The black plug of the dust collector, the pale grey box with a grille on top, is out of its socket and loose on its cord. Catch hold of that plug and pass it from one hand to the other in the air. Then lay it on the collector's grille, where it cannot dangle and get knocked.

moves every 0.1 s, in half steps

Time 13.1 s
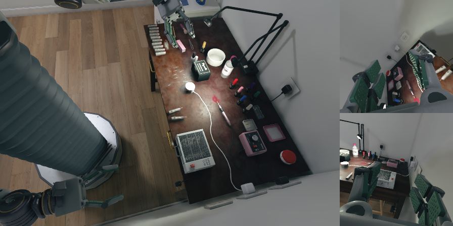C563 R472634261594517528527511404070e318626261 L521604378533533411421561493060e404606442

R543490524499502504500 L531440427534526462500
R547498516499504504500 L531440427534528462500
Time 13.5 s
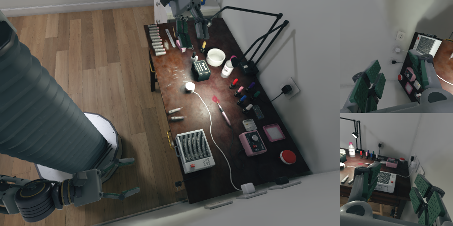C563 R483634265594520526524511404070e329627265 L529592362525547415444578526060e425597446

R541514497501502502500 L528448436528528468500
R534516495501502502500 L522454445523526474500e580436500
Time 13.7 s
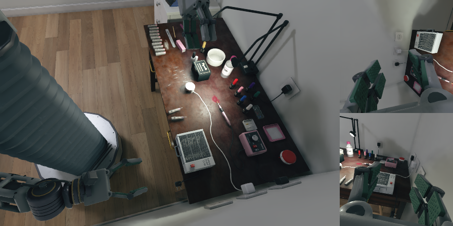C563 R488636265594521526524512404070e334627266 L532587355522553418457581540060e435590446

R527512493 L517460455517522480500e565436500
R520512491 L514466464513518483500e554442497
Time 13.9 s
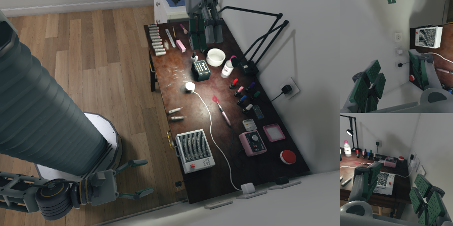C563 R491638264594522525523512403070e337627265 L535583349519557420467580549060e442583446

R518510492501502502500 L512468467513518483500e549454489
R517512493 L512470467512518484500
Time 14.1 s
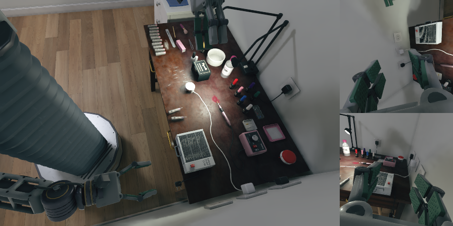C563 R494640263594522525523512403070e340626265 L536580346518560422476579556060e447577445

R517508493 L513470469512518486500
R515510493 L512472467512518486500e544500454
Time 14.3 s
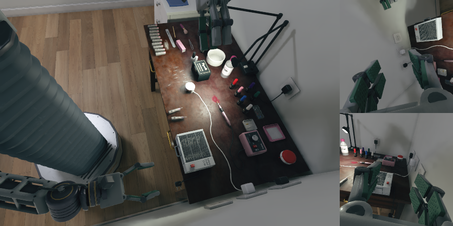C563 R496641262594522525522512403070e342626264 L538577342516563424484578561060e452575442

R512508492499500503500 L512472467510516486500e543514444
R510508493 L510472465510518486500e543506444
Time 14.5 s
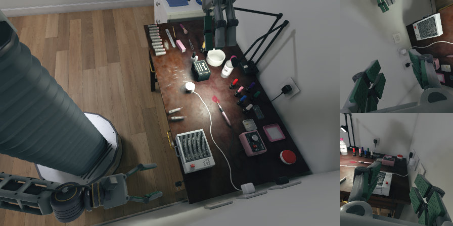C563 R498642262594523524522512403070e344625264 L540575339514565426492576565060e456576437

R508508493 L511468463512520486500
R508504493 L513466462512522486500
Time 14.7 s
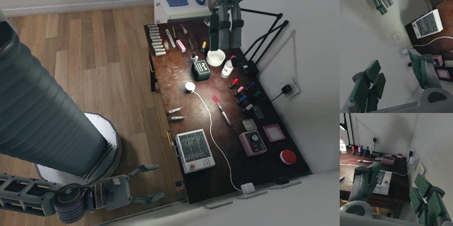C563 R499644261594524524522512403070e345625263 L542571335512568428502573569060e461575431

R506506494 L514468460512522484500
R505506496 L514466460512524484500
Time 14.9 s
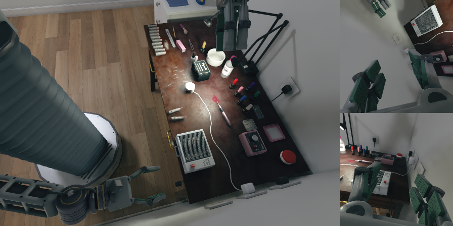C563 R500645260594524524522512403070e346625263 L544568330510571430512569571060e466573425

R503504497 L516464457513526483500
R503500497 L519460454513528483500
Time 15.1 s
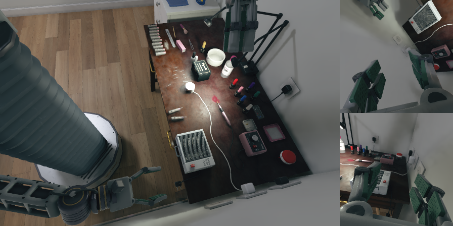C563 R501646260594524524522512403070e347624262 L546565326507574433523564573060e470571418

R501500497 L518458450515530482500
R499498498 L518456446515532481500
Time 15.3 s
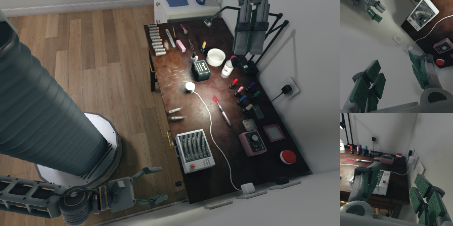C563 R502646260594524524522512403070e348624262 L548561321504577436536558573060e475566409

L521458447513532481500
L514466460510526486500
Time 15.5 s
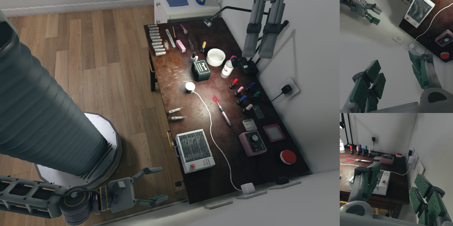C563 R502646259594524524522512403070e348624262 L551557315502580440549552570060e479561400

L507476475508516491500
hold
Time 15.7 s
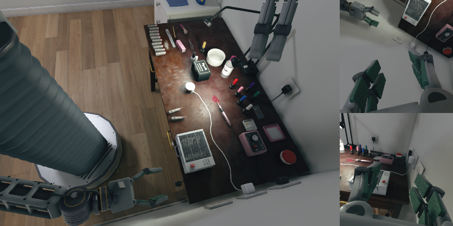C563 R502646259594524524522512403070e348624262 L552554311500582442555548568060e480557395

hold
hold
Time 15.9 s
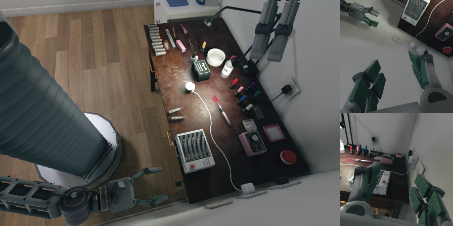C563 R502646260594524524522512403070e348624262 L552554311500582443556548568060e480557395

hold
hold
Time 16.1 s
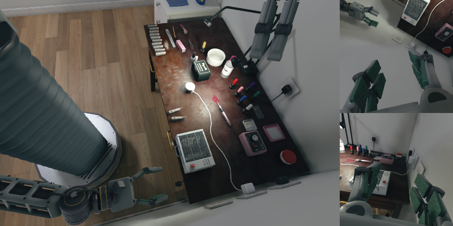C563 R502646260594524524522512403070e348624262 L553554312500582442556548568060e480557395

hold
R495496497 L495494497
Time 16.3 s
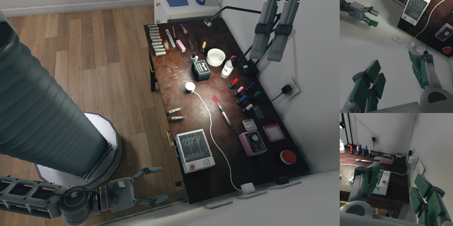C563 R502646260594524524522512403070e348624262 L553554312500582442555548568060e480557395

R495494497 L492492496
hold
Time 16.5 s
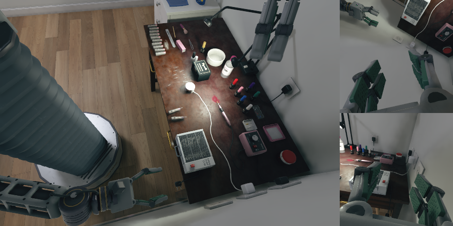C563 R501646259594524524522512403070e348624262 L552554311501582442555548568060e480557395

hold
hold
hold
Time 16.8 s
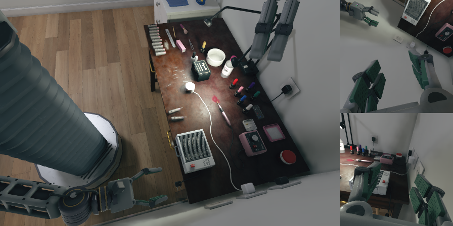C563 R501646259594524524522512403070e348624262 L552554311501582442555548568060e480557395

R496500499 L496500499
R496508499e506510500 L494508500e502506493
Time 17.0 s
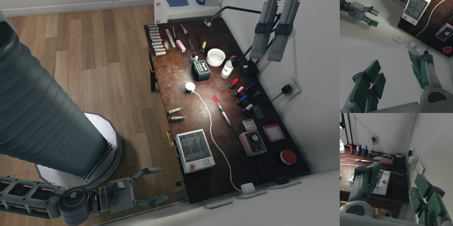C563 R501646259594524524522512403070e348624262 L552554311501582442555548568060e480557395

R496516501e506520500 L494516500e502516493
R498524501e506530500 L496524499e501526491
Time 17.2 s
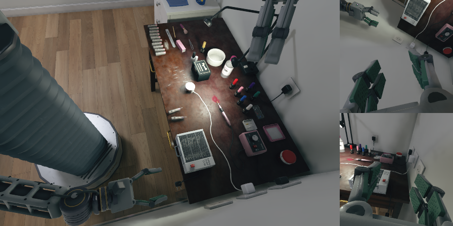C563 R501648259594524524522512403070e348626262 L552556311501582443555548568060e480559395

R497526499e508534498 L497526499e503530491
R497536499e506538498 L496534499e501536491
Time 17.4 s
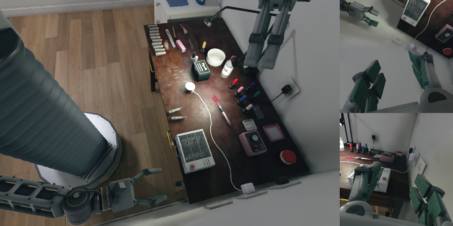C563 R501652259594524524522512403070e348630262 L552560311501582442555548568060e480563395

R497542499e506540498 L496542499e500542494
R498548501e508540498 L496548499e500544494
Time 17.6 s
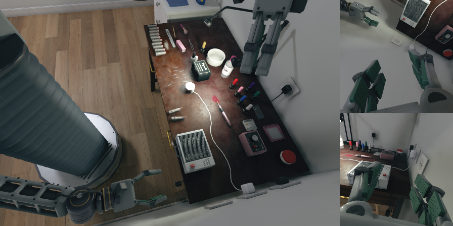C563 R501657259594524524522512403070e348635262 L552565311500582442555548568060e480568395

R498546501e508540498 L496546499e500544494
R496538499e506540498 L496538499e502540493
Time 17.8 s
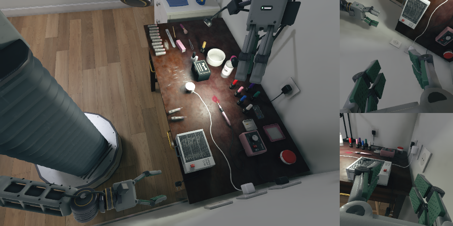C563 R501663259594524524522512403070e348639262 L552571311500582442555548568060e480573396

R496534499e506540498 L496534499e501536491
R497536499e506540498 L496536499e501538491
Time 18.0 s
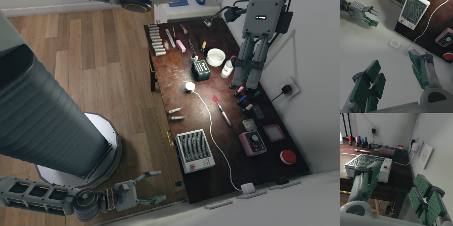C563 R501667259594524524522512403070e348644262 L552575311501582442555548568060e480578396

R497536499e508540499 L496536499e501538491
R498538501e506540500 L496540499e502540493
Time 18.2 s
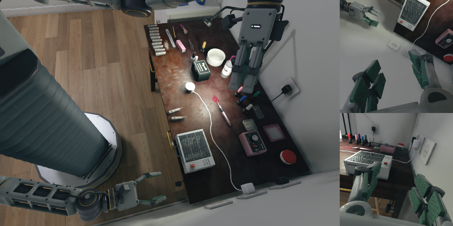C563 R501672259594524524522512403070e348649262 L552580311501582442555548568060e480582396

R498540501e506540498 L496540499e502540493
R498538501e506540498 L496538501e501540491
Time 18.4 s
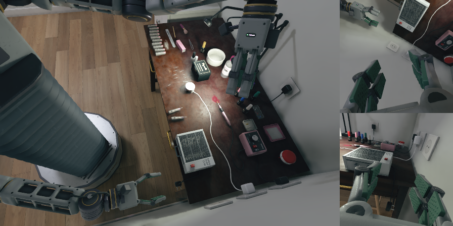C563 R501677259594524524522512403070e348653262 L552584311500582442555548568060e480587396

R496538499e506540498 L496538501e501538491
R496536499e506538498 L496536499e502538493
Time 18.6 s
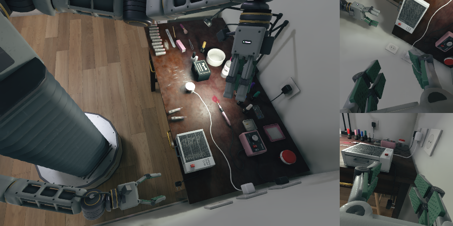C563 R501681259594524524522512403070e348658262 L552589311500582442555548568060e480592396

R497536499e506538498 L496536499e502536493
R498534501e506538498 L496534499e501536491
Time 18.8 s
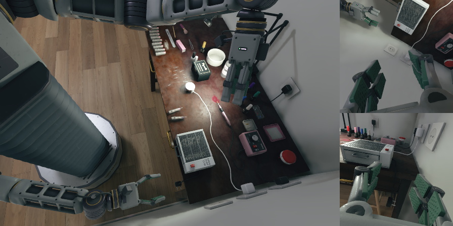C563 R501685259594524524522512403070e348662262 L552593311500582442555548568060e480596396

R498534501e506538500 L497534499e501536491
R497538499e506538498 L497538499e502538493
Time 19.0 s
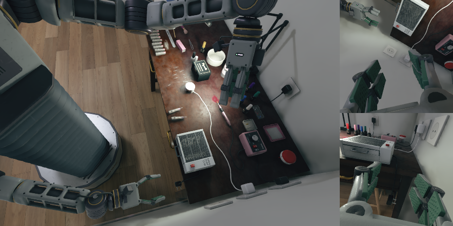C563 R501690259594524524522512403070e348667262 L552598311500582442555548568060e480600395

R497538499e506538498 L496536499e502538493
R497536499e506540498 L496536501e502538493
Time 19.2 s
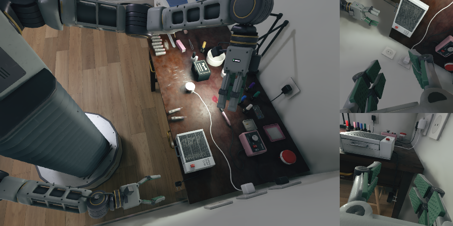C563 R501694259594524524522512403070e348671262 L552602311500582442555548568060e480605396

R498536501e506540500 L496536499e502538493
R498538501e506540498 L496538499e502540493
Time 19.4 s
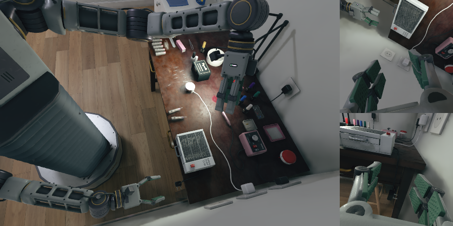C563 R501699259594524524522512403070e348676262 L552606311500582442555548568060e480609396

R498540501e504540499 L496538499e502540493
R497538499e504540499 L497538499e502538493
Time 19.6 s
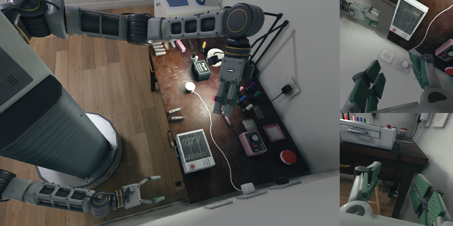C563 R501703259594524524522512403070e348680262 L552611311500582442555548568060e480614396

R497536499e504540501 L497536499e502538493
R497538499e504540499 L496538501e502540493
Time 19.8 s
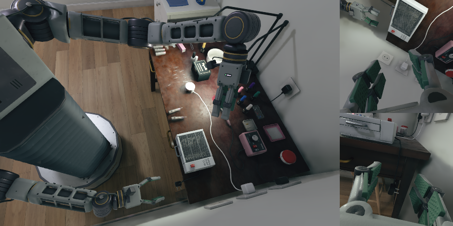C563 R501708259594524524522512403070e348685262 L552616311501582442555548568060e480618395

R498540501e504540499 L496540501e500542494
R498538501e504540499 L496540499e502540493
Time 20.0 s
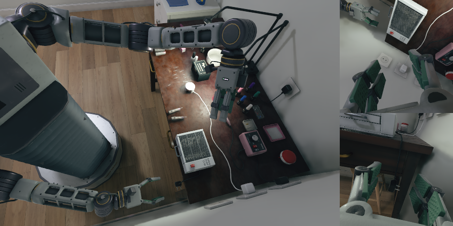C563 R501713259594524524522512403070e348689262 L552620311500582442555548568060e480623396

R498538501e504540499 L497538499e502538493
R497540499e504540499 L496538499e502540493
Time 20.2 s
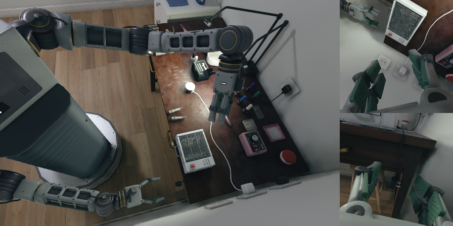C563 R501717259594524524522512403070e348694262 L552625311500582442555548568060e480627396

R497538499e504540499 L496536499e502540493
R498534501e504540501 L496534499e501538491
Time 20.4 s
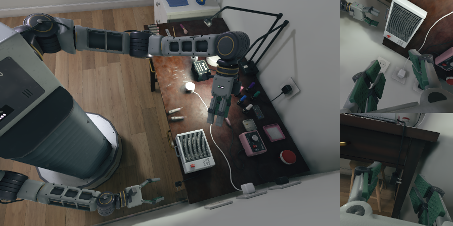C563 R501722259594524524522512403070e348699262 L552629311501582442555548568060e480632396

R498530501e504540501 L498530501e503534491
R497522499e502536499 L498522501e503528491
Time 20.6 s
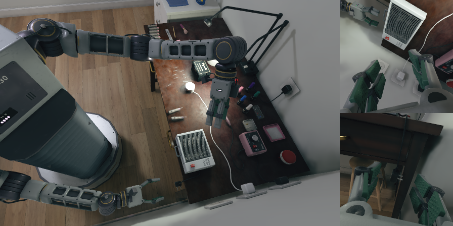C563 R501725259594524524522512403070e348703262 L552633311500582442555548568060e480636395

R497514499e504524499 L496514499e501520491
R497508499e504510499 L496508499
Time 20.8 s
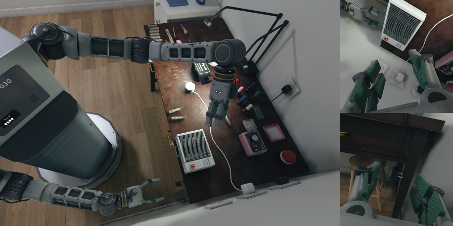C563 R501727259594524524522512403070e348706262 L552635311500582442555548568060e480639395

Re504500499
hold
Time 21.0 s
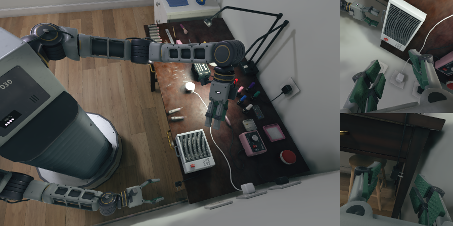C563 R501728259594524524522512403070e348707262 L552636311501582442555548568060e480639395

R498498501
hold
hold
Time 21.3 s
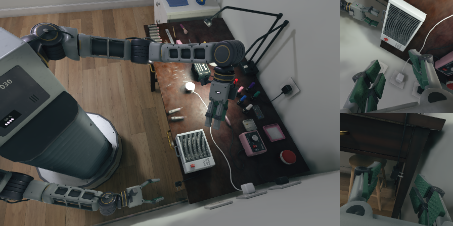C563 R501728259594524524522512403070e348707262 L552636311501582442555548568060e480639395

Re504498492
Re501496477
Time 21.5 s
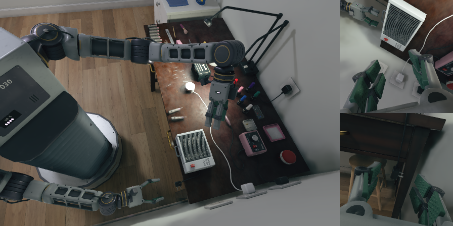C563 R501728259594524524522512403070e348707262 L552636311501582442555548568060e480639395

Re500492462
R497496499e501490458
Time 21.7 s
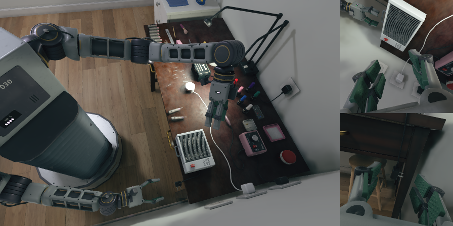C563 R501728259594524524522512403070e347706258 L552636311501582442555548568060e480639395

R499496498e501488458
Re504488459
